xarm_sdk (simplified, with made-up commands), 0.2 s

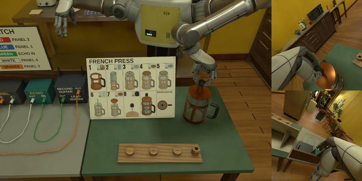R 382 -413 325, 0 0 -100, 100 0 0, 104, tips 9 -10 133, 25 112 135, 7 113 135, -11 113 131. L 501 272 227, 1 0 -100, 2 -100 0, 18, tips 16 -34 133, 26 -67 134, 8 -70 134, -11 -47 60. Base. Camera 1242 217 803, -71 -23 -67, -30 95 -2
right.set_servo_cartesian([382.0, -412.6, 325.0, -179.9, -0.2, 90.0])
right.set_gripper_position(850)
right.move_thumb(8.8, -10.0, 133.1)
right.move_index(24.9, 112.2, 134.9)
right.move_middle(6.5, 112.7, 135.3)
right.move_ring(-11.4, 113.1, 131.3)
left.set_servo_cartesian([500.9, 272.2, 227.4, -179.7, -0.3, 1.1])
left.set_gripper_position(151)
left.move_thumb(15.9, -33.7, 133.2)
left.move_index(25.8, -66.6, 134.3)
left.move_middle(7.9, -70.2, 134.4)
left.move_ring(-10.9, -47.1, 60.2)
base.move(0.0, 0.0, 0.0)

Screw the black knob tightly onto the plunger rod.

right.set_servo_cartesian([382.4, -412.2, 324.9, -179.8, -0.2, 90.0])
left.set_servo_cartesian([501.3, 273.4, 230.3, -180.0, -0.7, 8.0])
left.set_gripper_position(28)
left.move_thumb(9.8, -67.6, 118.3)
left.move_index(23.4, -53.1, 130.0)
left.move_middle(6.2, -51.6, 125.9)
left.move_ring(-10.9, -47.2, 60.2)
